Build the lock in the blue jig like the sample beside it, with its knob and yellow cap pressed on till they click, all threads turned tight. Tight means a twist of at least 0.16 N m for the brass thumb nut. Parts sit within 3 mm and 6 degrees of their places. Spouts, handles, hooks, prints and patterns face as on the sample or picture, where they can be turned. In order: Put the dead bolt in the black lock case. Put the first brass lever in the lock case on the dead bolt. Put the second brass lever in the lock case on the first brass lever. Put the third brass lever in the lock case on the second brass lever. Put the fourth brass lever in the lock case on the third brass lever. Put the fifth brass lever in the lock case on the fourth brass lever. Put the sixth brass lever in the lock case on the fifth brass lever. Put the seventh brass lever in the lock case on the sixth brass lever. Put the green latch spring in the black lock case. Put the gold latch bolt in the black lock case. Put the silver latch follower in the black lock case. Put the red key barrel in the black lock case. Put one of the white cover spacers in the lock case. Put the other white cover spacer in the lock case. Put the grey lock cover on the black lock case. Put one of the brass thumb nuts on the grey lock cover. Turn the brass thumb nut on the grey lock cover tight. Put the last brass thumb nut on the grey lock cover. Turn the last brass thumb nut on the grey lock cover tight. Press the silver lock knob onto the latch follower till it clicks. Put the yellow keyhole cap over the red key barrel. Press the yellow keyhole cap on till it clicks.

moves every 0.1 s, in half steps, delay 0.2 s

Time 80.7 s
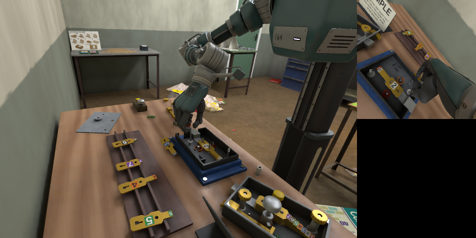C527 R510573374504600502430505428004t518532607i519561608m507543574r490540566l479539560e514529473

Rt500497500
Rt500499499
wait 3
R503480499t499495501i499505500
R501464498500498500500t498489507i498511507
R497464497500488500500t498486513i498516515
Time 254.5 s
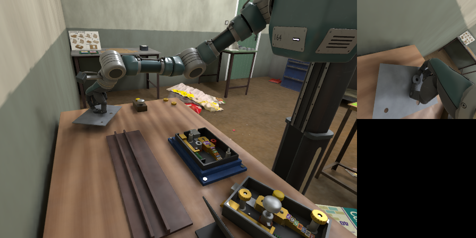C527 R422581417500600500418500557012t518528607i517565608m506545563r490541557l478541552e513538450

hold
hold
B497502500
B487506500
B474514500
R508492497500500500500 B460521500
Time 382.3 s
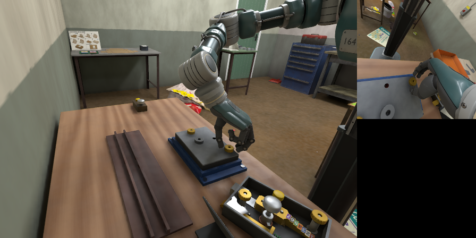C527 R536574358499600498600501493031t514523624i524569625m506570625r490540566l479539559e538504430

R500500500503380503500e505468420
R502504501501380503500
R499506502501380503500
R502506501501408503500e503478469
R500502500501454503500
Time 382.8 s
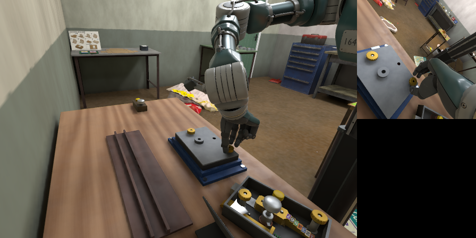C527 R537574358500600499566501575031t514523624i524569625m506570625r490540566l479539559e538498410

R500500500502488501500
R500500500
R503500499500500500500
Rt501504500i500498500m500497500
R503502499t501505500i500496500m500495500
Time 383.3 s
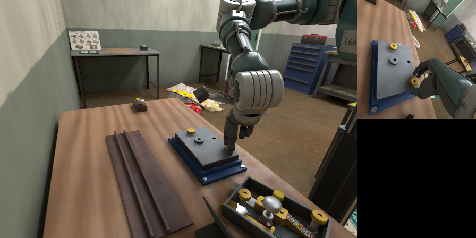C527 R536575358500600500519500598031t514523624i524569625m506570625r490540566l479539559e539495406

R502504501500498500500
Rt500504500i500496500m500495500
Rt500504500i500496500
Rt500503499i500499500m500499499
R503500499499512502500t501514496i499495499m499494498r500500498l500500498
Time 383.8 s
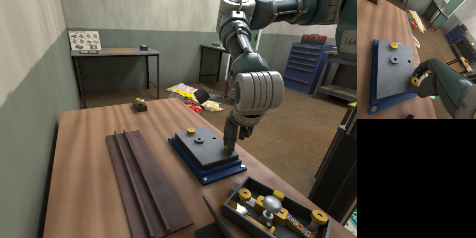C527 R536576358500600500518500598022t515528624i524565625m506565625r490540566l479539559e539495406

R503500499499552502500t502523491i498491496m499490495r500500497
R503500499500592500500t503526490i498489496m499488495l501500497
R502498501500614500500t502522492m500490496r500500497e498528540
R502498501498620499500t502523491i499487496m500489495r500500497l501501498
R504498501498620499500t502524491l500500498e493520568
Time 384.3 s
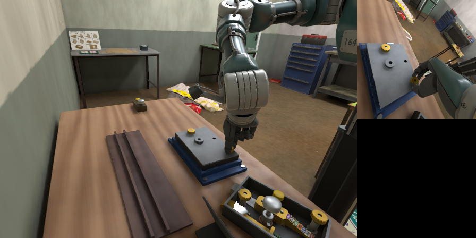C527 R536576358499600500548501588016t515532623i523564625m506562624r490540564l479539557e539498408

R504498501498620499500i498487496r500500497l500500498
R503498499500618500500i497489496m500489496l500500498e499516592
R503498499498620499500t502522492i497490497m500490496r500501497l500501498e503508604
R503498499497620501500t502520493i498490497m500491497r500501497l500501498
R503498499497620501500t502519494i499491497m500492497l500501498
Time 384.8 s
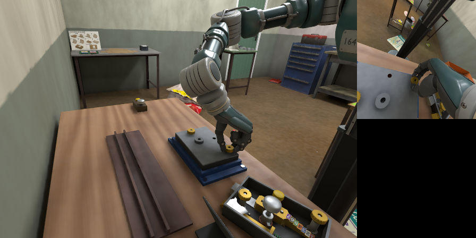C527 R536576358499600500600501503015t515532624i524562625m506562624r490540560l479540554e538503426

R503500499500620500500t502517494r500501498e518490603
R501500498498614499500t502516495i498492497m500493497l500501499
R501498496499596502500t501514496i498492498r500501499e507456559
R501498496499576502500r499502499
R501500498499564502500
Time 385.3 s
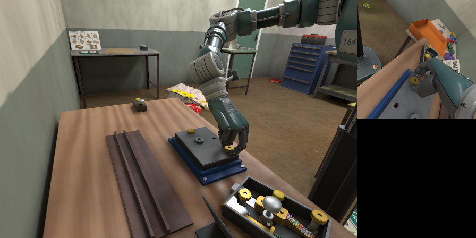C527 R536576359499600501554501416016t515532624i524563625m506562625r490541557l478541551e541502451

R503500499498562499500t501515495e506484524
R503500499500564500500i499493497m500495498e511512526
R503500499500564500500t500513496i499493498
R503500499500566500500t500510497i499495498m500497499
R503500497500576500500t500511497m500496499
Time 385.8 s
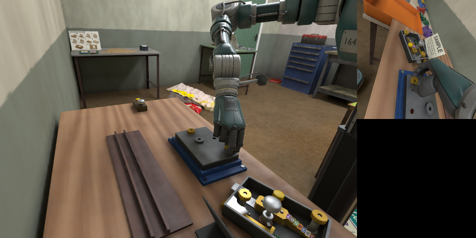C527 R536576359499600500498500400016t515531624i524563625m506562624r490543556l478542551e542496458

R501500496499592502500i499494498m500495498
R501500498499606502500t502514496i498492498m500493498
R501500498499616502500t502517494i498491497m500492497e514582447
R501500498499620502500t502519494i498490497
R501500498501620503500t502518494e507570404
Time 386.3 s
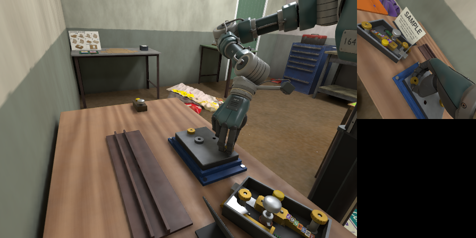C527 R536576359499600500433500426016t515531624i524563625m506562625r490543556l478542551e548514459

R501500498502614501500i499491497
R501500498502598501500t502517494m500494497
R501500498500586500500i498493498e511532421
R501500498500566500500t502517495i498493498e488490437
R501498498502538501500
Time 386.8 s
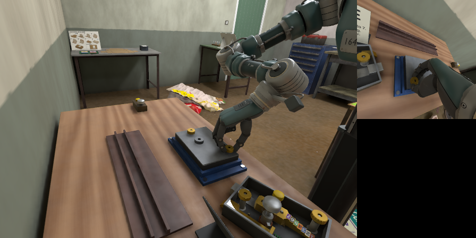C527 R536576359499600499401499514016t515531624i524562625m506561625r490543556l478542551e551531438

Rt502519494i499491497m499493497
hold
Rt503518494i499492497
Rt502514496i498494498m500495498
Rt501505499i499498500m500498500
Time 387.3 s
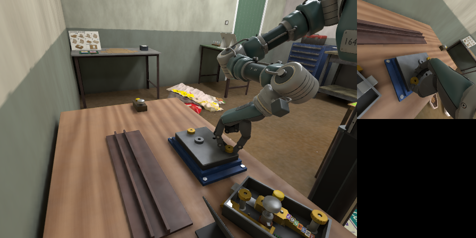C527 R536576358499600500410499544016t515531624i524562625m506562624r490543556l478542551e550530430

R500498500500498500500t500499500i500501500m500501500
R500496500t500499500i500501500m500501500
R500492500500492500500t500499500i500502500m500502500
R501490498501456498500t500499500i500503500m500503500e483468534
R503492499503414499500t500496499i500505500m500506500r500499501l500500501e475446570
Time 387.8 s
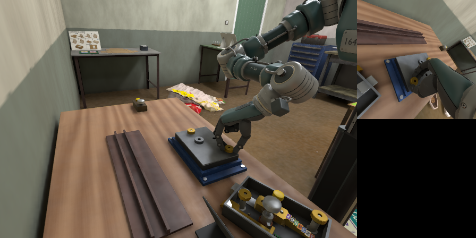C527 R536576359499600500410499543019t515529624i524563625m506562625r490543556l478542551e549530430

R502494501502388501500t500496499r500498504l501498503e476432596
R504498501500380500500t500496499m501504500r500499503l501497504
R504500500500380500500t500498500r500499506l501497504e495428603
R505500498501380498500t500500501i500501501l500499505
R503498497501382498500r500500503e496418567
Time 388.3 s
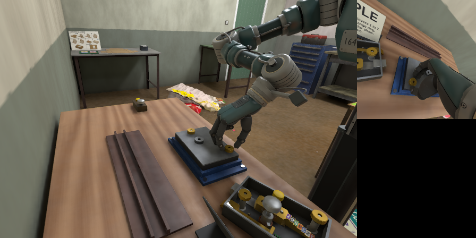C527 R536574359499600500403499477030t515524624i524569625m506569625r490541559l478540554e545518446

R503500497499386497500i500501500r500500502
R503498499496406499500r500500502l501500502e484412513
R501496496496432499500
R503496497498448499500r500500502e480422475
R503500497500452500500
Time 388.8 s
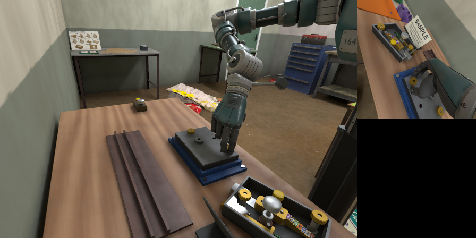C527 R536574359499600501464500407031t515524625i524570625m507569625r490541564l478539559e543499459

R500500500500454500500r500499501
R498498499500454500500
R501498498500452500500e501526498
R505500498500450500500e509570516
R506502500500448500500e511582515
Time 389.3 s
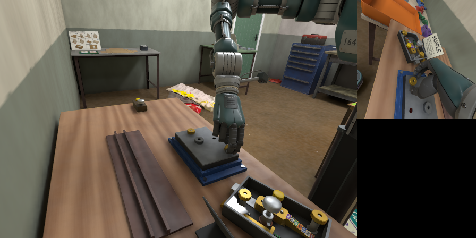C527 R536574359499600500505500400031t515524625i524570625m507569625r490540566l479539560e539483452

R504500500500444500500e509574499
R503498497500424500500
R503500497500400500500
R504500495500384500500
R505500498500380500500
